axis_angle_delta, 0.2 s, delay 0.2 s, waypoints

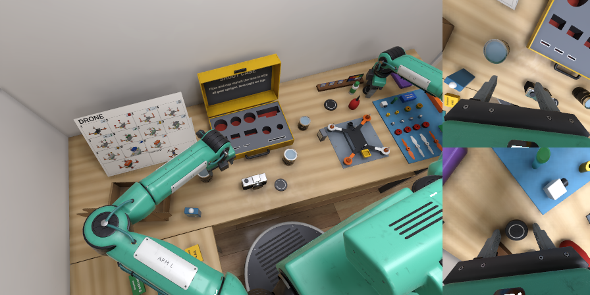R 547 -676 18, 0 0 -100, -70 71 -1, 67. L 521 126 153, 1 0 -100, 0 -100 0, 77. Base. Camera 189 226 1097, 39 -14 -91, -49 -87 -8

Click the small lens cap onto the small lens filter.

right rotation: 0.04 -0.04 -1.00 0.9; gripper: 2.7
left position: 0.0 0.0 0.0; rotation: -0.69 -0.72 0.04 0.4
base: 0.0 0.0 0.0
